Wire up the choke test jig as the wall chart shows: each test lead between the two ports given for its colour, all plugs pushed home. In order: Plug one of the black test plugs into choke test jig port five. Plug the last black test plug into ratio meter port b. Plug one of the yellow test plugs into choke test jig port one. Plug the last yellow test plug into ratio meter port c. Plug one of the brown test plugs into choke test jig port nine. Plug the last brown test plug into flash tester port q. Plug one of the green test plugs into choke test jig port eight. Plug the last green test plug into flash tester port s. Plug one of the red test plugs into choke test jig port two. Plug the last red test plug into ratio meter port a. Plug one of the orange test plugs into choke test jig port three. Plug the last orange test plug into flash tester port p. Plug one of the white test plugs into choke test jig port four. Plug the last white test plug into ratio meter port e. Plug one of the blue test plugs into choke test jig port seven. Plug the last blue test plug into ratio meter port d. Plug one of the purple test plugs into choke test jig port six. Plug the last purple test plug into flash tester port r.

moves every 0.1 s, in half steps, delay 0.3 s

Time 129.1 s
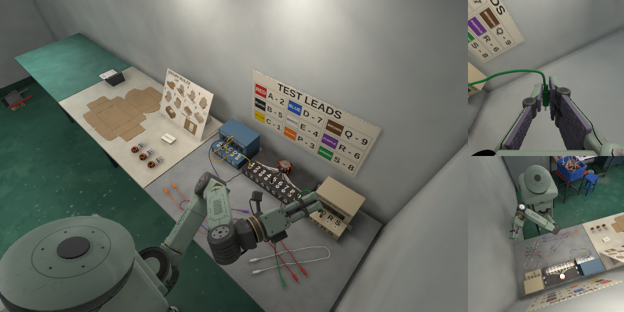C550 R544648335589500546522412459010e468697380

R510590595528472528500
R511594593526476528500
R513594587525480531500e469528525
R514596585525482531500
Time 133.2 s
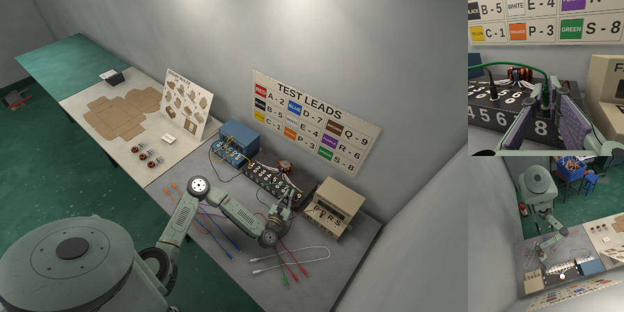C550 R553757407549498587587500451010e451729398

R502508499497500503510
R502500499497500503512
R502498499
hold
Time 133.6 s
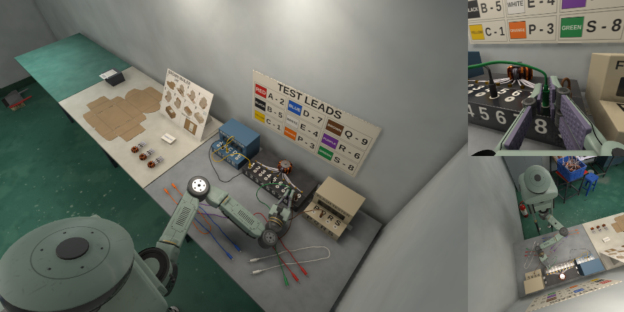C550 R554758407548499587587500452010e451730398

hold
R499500496
R487496477e498490501
R473488453498500501500e498486501
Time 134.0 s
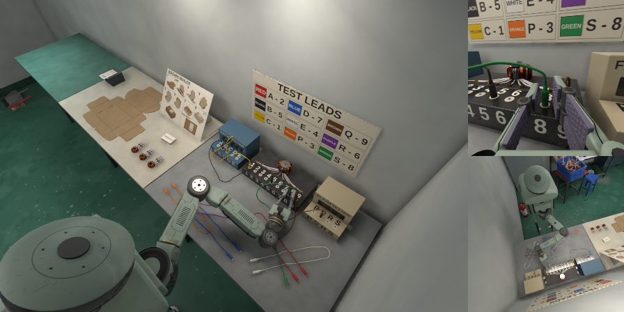C550 R554758407548500587587500452022e451729398

R457476423488502507500e494482500
R447466405475506514514e486478501
R447454405458510525500e475480503
R453450413441512536500
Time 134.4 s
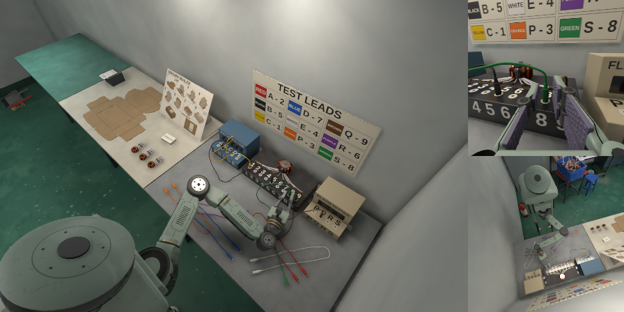C550 R551757402549501587587500451022e451728398

R467454427435510543500
R480458433436508545500e518478491
R491478424432504546500e531442479
R499500410430498547500e539416468
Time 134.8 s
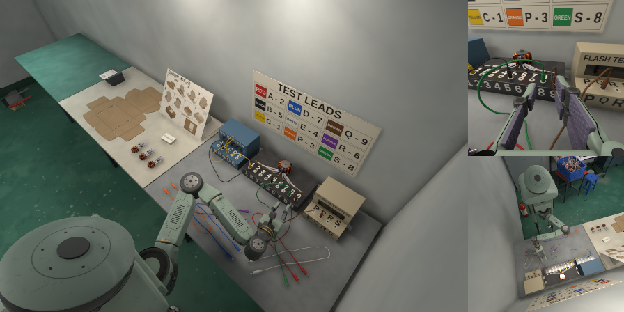C550 R540748382551535578584500445035e446724399

R502514402431486544500e548420459
R503520400432474540500e557450460
R505522399433462533500e558480467
R506522396439450524500e556506474
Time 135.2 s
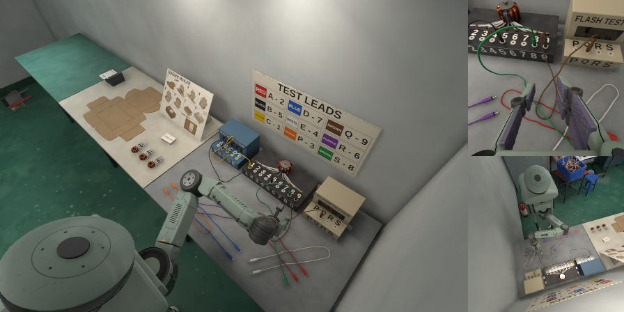C550 R537743366534581548582500443036e451714395

R508524389458436514500e554512474
R511528382476426505500e554500468
R510536384492426501500
R508544400497436499500e551508467
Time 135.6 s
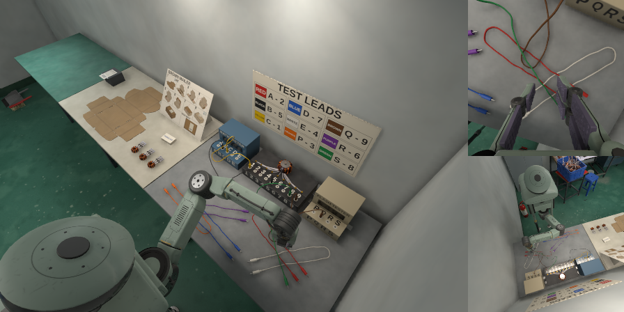C550 R538748345504599510594499467036e463708388

R506548433497456499500
R505544468497478499500
R501526491
R499510498500498500500
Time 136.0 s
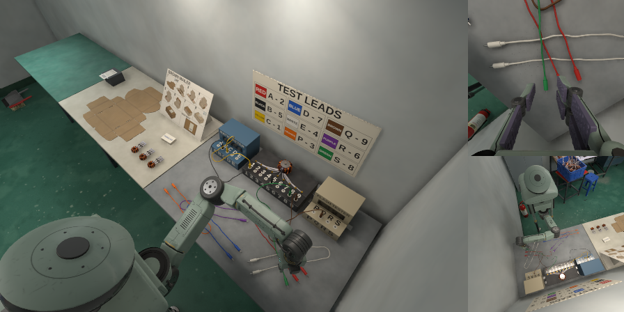C550 R540755321500600501598500518036e474708381

hold
hold
R497522514497506499486
R494546524497512499500
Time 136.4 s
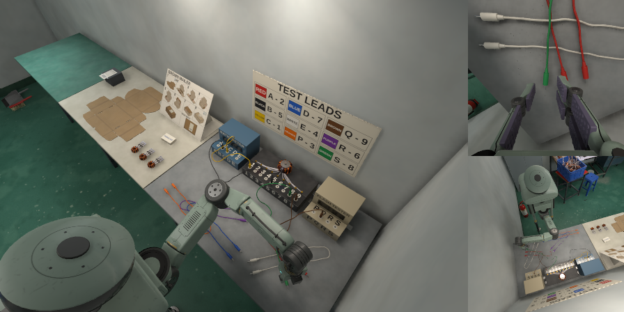C550 R541762317500600500596500528036e477711380

R495554521500512500500e490528517
R499548509e497518508
R499532503500502500500e498512505
R501520502500500500495
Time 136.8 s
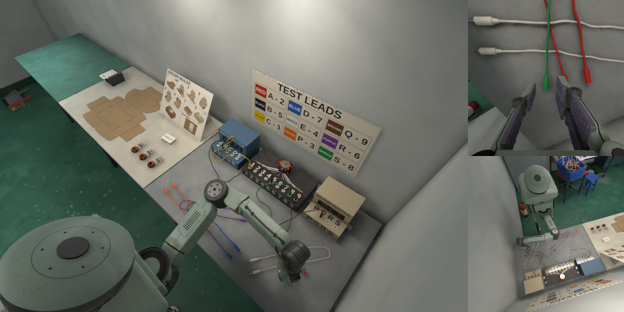C550 R540766320500600499597500524032e475714383

R500510500
R500504500500500500481
hold
hold
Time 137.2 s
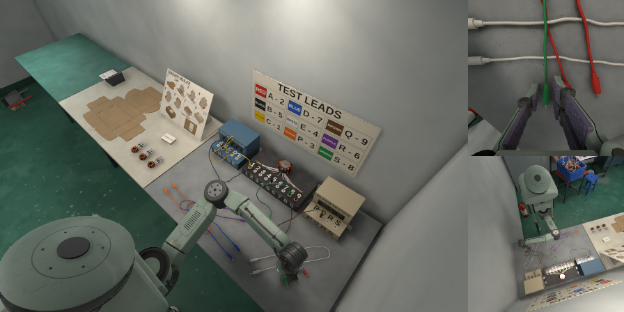C550 R540774321500600500598500521019e475718384

hold
hold
hold
hold
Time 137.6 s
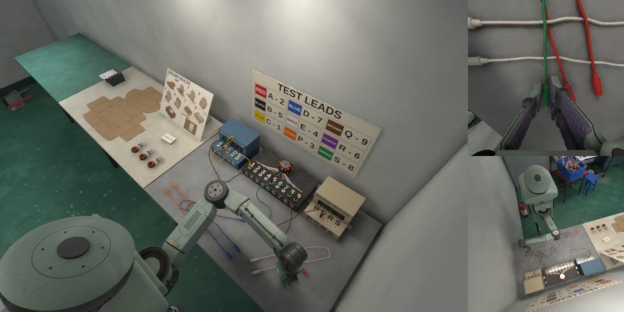C550 R540775321500600500598500521011e475718384

hold
R500476500504504494500
R503448501511510485500
R505420502528522467500e478434494
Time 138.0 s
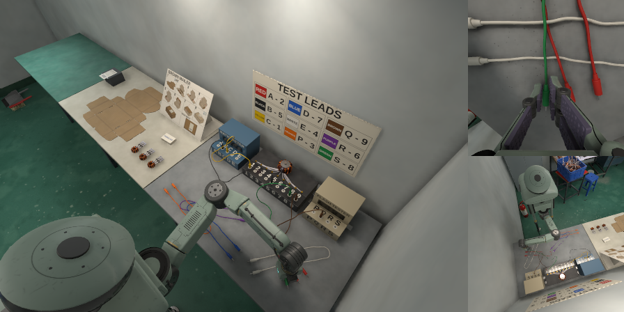C550 R540774321500600500598500521010e475718384

R512402508543534451500e474434493
R531396524547532445500e473450498
R554402543546524447500e481474501
R575424561548514458500e499488496
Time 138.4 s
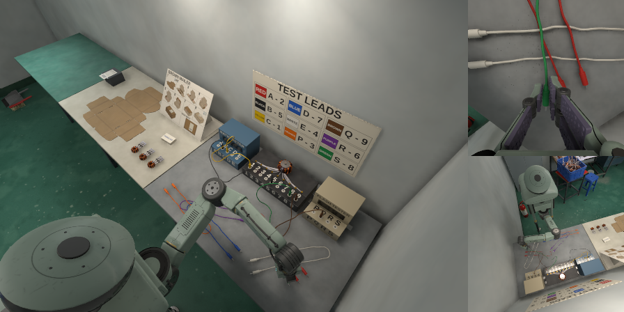C550 R541765321513599509598486512010e473710383

R588448571547506466500e510492487
R597458578550504474500e522502485
R597462578554504479500e526506485
R599464581557504482500e532512483
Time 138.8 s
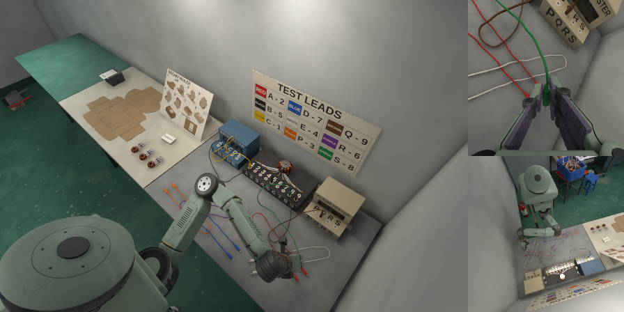C550 R551744330551579535586452482010e469703383

R599466581561502485500e532510479
R595470578560502489500e536518477
R597474578566502493500e539532480
R585512570571504504500e540540482
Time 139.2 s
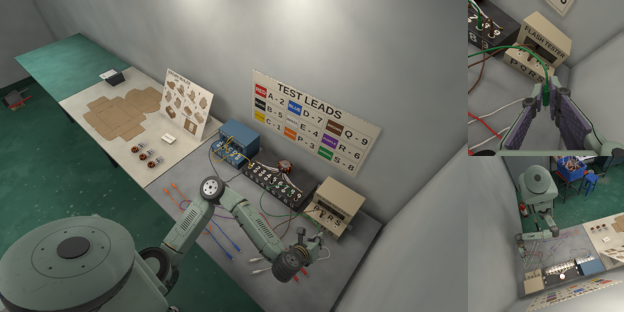C550 R572735347563551559577450460010e474704379

R571556556572506513500
R540586531556508517500
R513598512539510517500
R501584502520508512500
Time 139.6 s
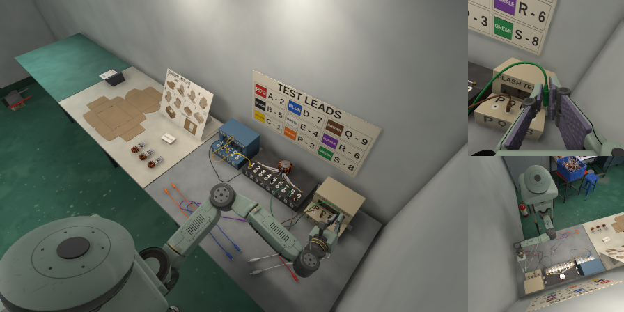C550 R591731362565517574575472441010e483710374

R500560500506502504500
R500528500
hold
R500502500
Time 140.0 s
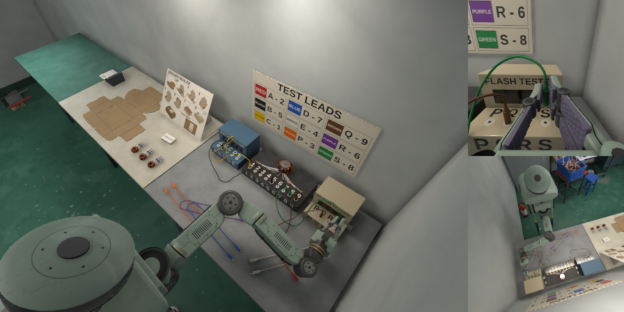C550 R597749366569501573573500431010e487717373

hold
hold
hold
hold
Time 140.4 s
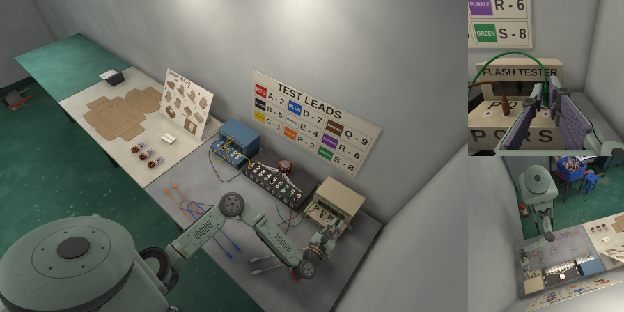C550 R597753366568501573573500432010e488719373

R500502500
R500506500
R500510500
R500510500
R500510500
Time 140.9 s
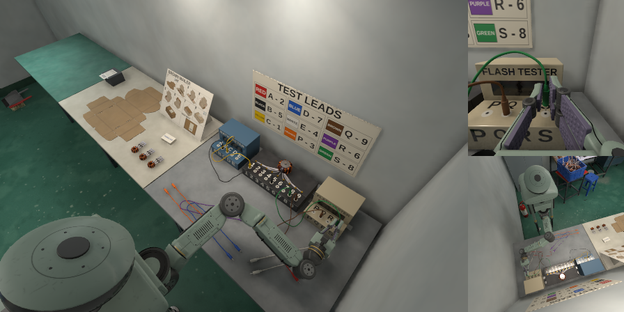C550 R597753366568501573573500432010e488719372

R500512500
R500514500
R500516500
R500518500e503500497
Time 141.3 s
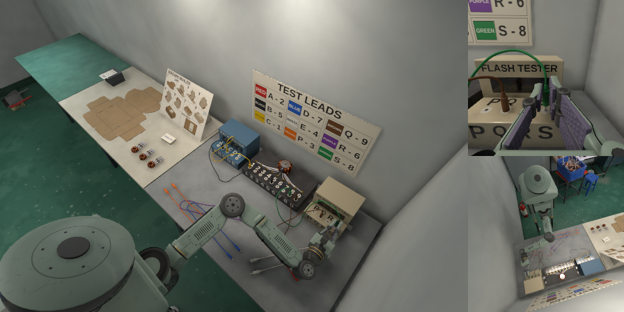C550 R597755366568501573573500432010e488721372

R500518500
R500520500
R500522500
R500524500
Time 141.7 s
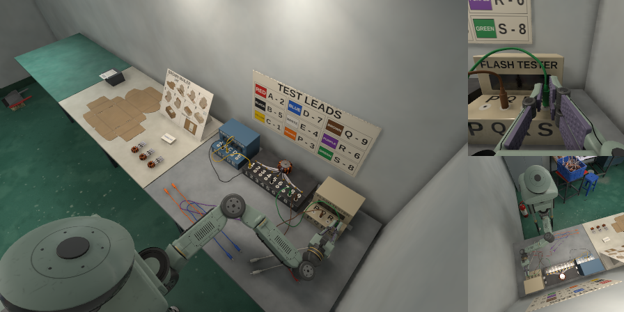C550 R597757366568500573573500432010e489721372

R500526500
hold
hold
R500510500498500505510
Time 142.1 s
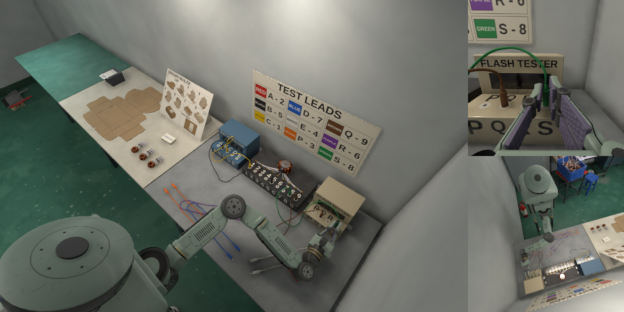C550 R597758366568499573573499432010e489722372

R500502500498500505511
R500500500
R500492500498500501500
hold
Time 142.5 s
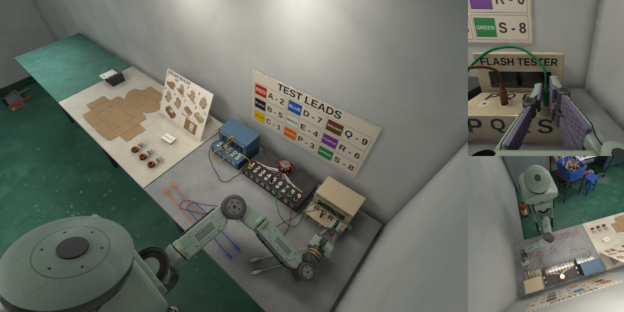C550 R597758366568499573573500432010e490722372

R497500499
R482496481
R464490463496500501500
R452482448487500511500
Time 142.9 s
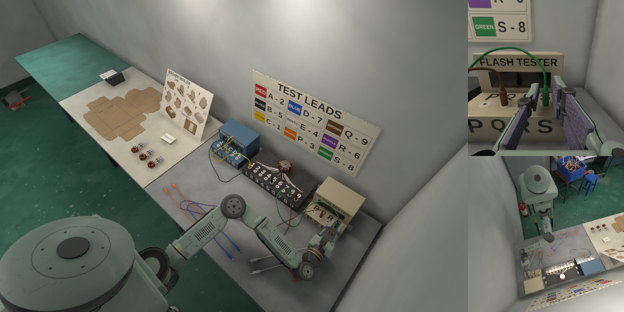C550 R597758366568501573573500432022e489722372

R448478443473500525500
R456482453458498540500e474462515
R469490469445498552500
R478494476440500556500
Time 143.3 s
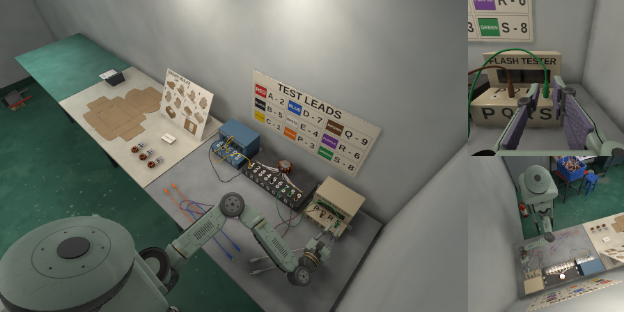C550 R590756359568506573573500432022e488719373

R480494478438500557514
R480492478438500557500
R480490476437500557500
R480490476440500556500
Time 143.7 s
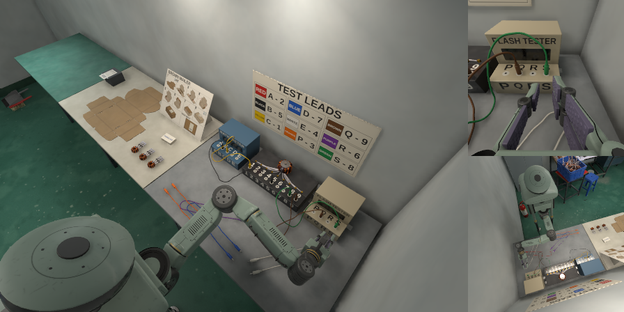C550 R583753351558553562573500432022e482714376

R477484475441498553500e538500461
R473468470447482545500e530474456
R469450465459460531500e520466462
R462444459476440516500e505470481
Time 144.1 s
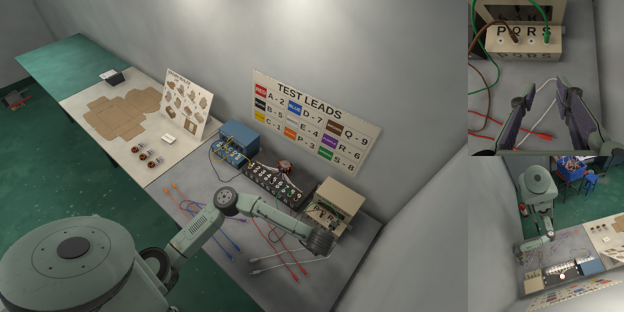C550 R578751347526592528573500432036e486716374

R461454455491426506500e490474497
R456474449498418501500e486478508
R455502447500416500500e481492518
R462534459501418502500e485506521
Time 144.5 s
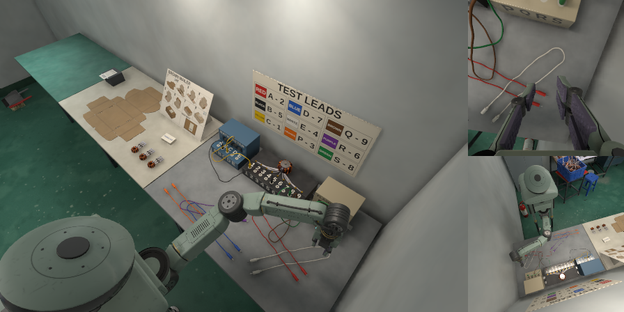C550 R571742339501600500589500454036e490711367

R472560468501418502500e489518521
R484578482500422500500e493524520
R493582492498432501500e493530520
R497570499498454501500e499528513
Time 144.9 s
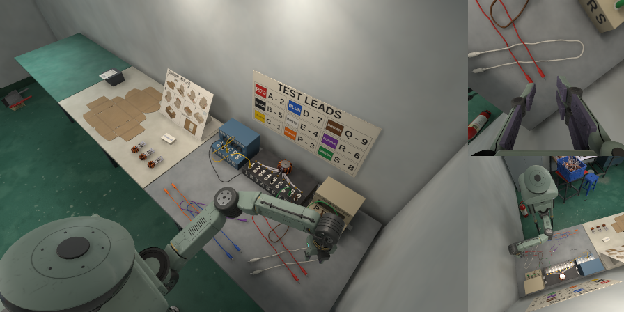C550 R562742329500600500599500513036e487708370

R500552500500476500500
R500528500500490500500
hold
hold
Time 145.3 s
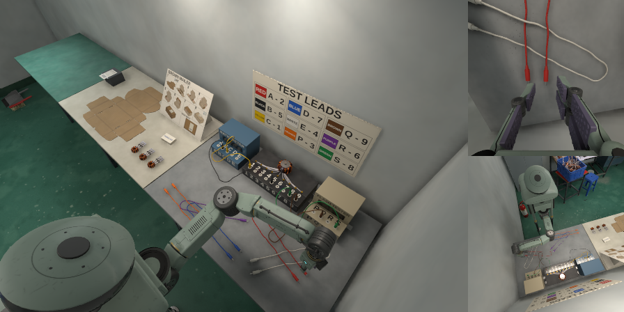C550 R560758326500600500582500557036e485714374

hold
R492526512500508500481
R484548524500516500500
R487550520498514501500
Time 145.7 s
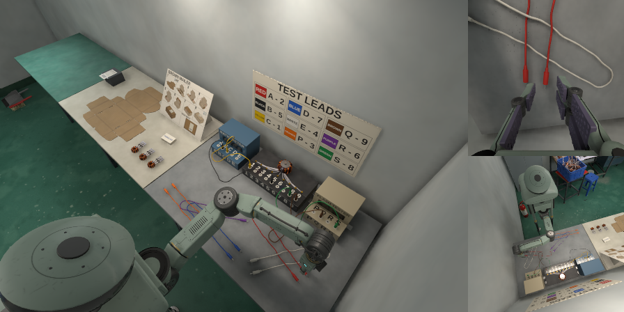C550 R560761326500600500579500561036e485716374

R495536509e490514513
R498526501500502500500
R498522501
R500518500
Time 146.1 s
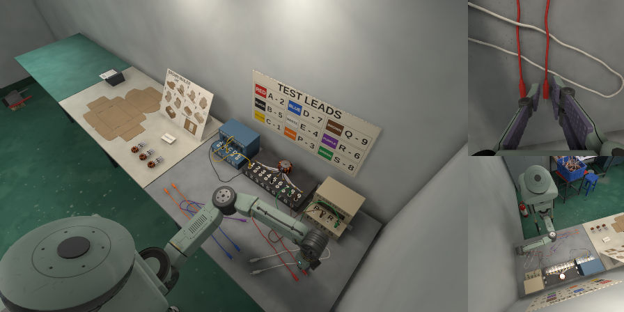C550 R558770330500600499584500554017e483721378

R500512500
R500506500
R500506500500500500484
hold
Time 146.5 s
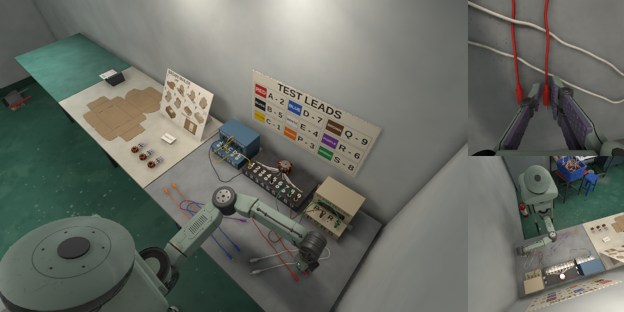C550 R558774330500600500584500554017e482722379

hold
hold
hold
hold
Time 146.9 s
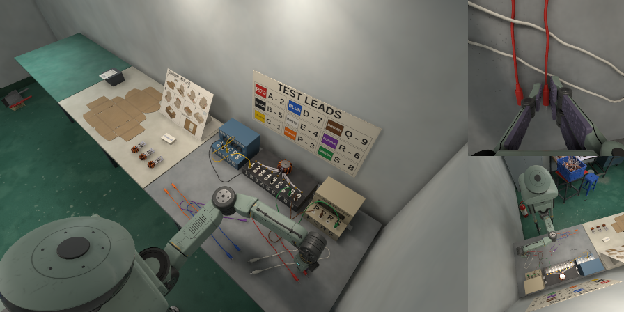C550 R558774330500600500584499554012e482722379

hold
hold
hold
hold
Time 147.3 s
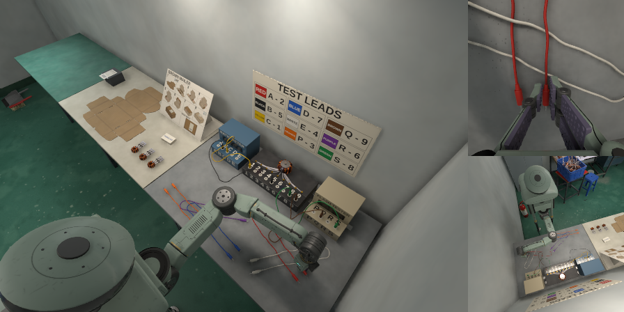C550 R558774330500600500584499554011e482722379

R500478500499504496500
R500446500496510489500
R499406503495520476500e462466524
R499380503495528465500e449456529
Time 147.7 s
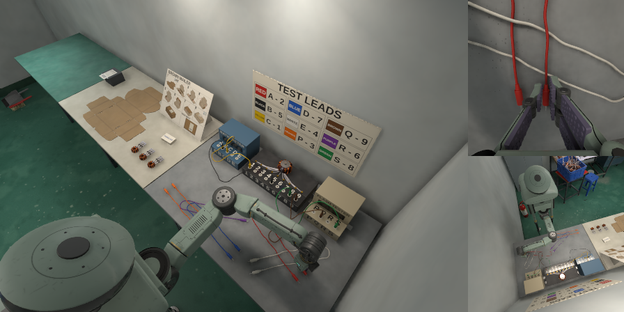C550 R558774330501600500585499553011e482722379

R495368504497532460500e443462531
R491370506499530460500e443476531
R490368508498530458500e443478529
R487368510501528459500e446482526
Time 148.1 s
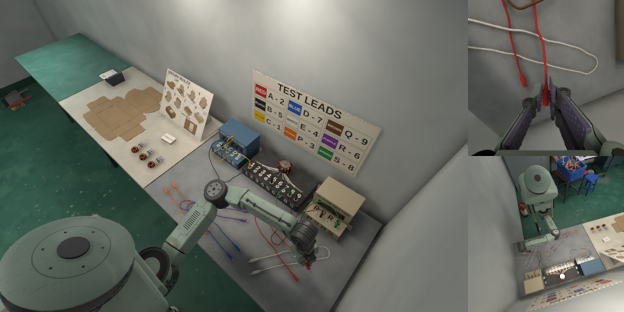C550 R558753330520598495590483539011e475716383

R483368511503526458500e449486522
R484368513502524456500e452492521
R480368514504524455500e455494518
R478370515505522457500e461496515
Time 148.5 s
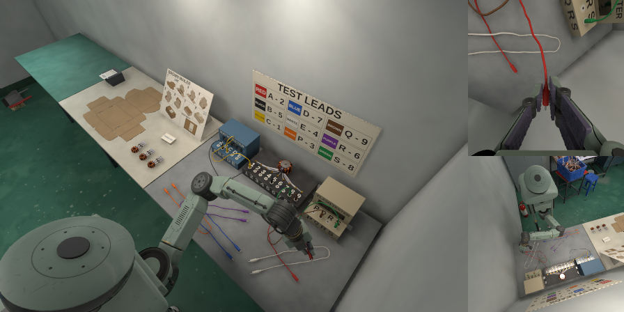C550 R555728332544589489588459522011e463711389

R480372514507520458500e469496510
R480370514509518458500e475496508
R478368515509516458500e479496506
R478372515510514460500e484490502
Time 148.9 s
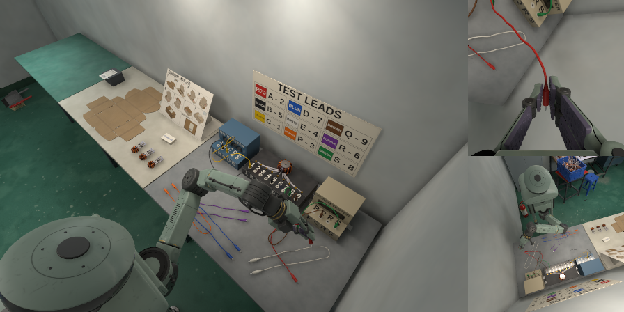C550 R550696335570569481571429504011e454709393

R479372517510512460500e489490500
R477368518512510459500e492484497
R476368516514508460500e494476491
R478370515515506462500e496472489
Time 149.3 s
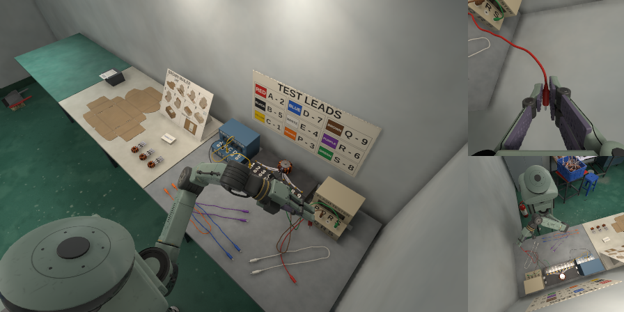C550 R546671338584550477549413492011e449707394

R478370515513504463500e499468486
R479370517514502464500e500466485
R478376515515500466500e500464483
R481392512512498470500e499466481
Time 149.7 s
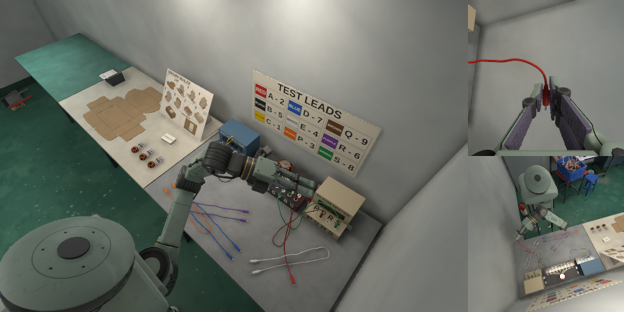C550 R540640342594524475519404479011e448702392

R485416510510496477500
R492446507507498484500
R497472503
hold
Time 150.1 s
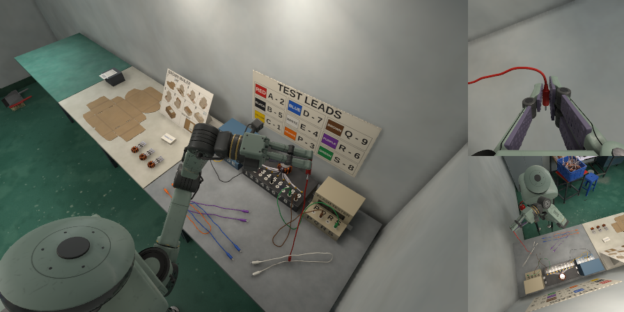C550 R536614345597504476497405469011e448694388

R500500500
hold
hold
hold
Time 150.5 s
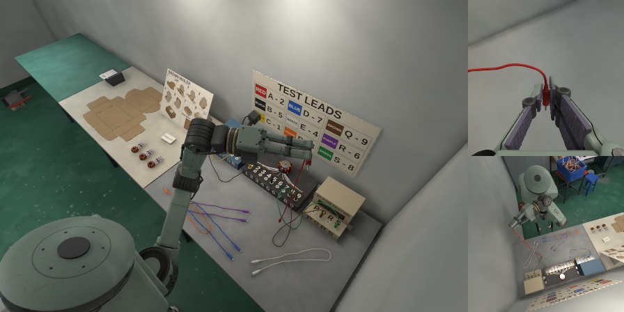C550 R535609345597500477492406467011e448691386

hold
hold
hold
hold
